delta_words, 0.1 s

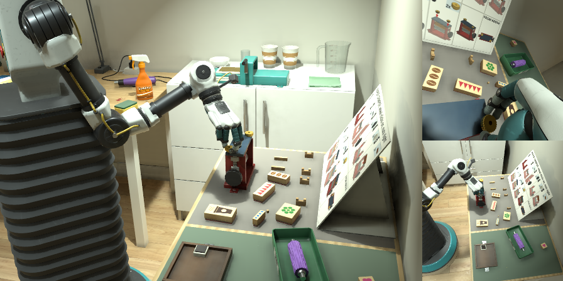R 30 593 1244, 0 100 0, 58 0 -81, 24, tips 15 26 124, 24 64 125, 6 65 124, -10 43 56, -22 42 51. Base. Camera 728, -2 42 91, 100 4 0

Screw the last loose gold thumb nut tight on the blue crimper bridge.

R near 1 ccw 29 open 6t500498500i500505500m500503500r500500500l500500501 B500500500
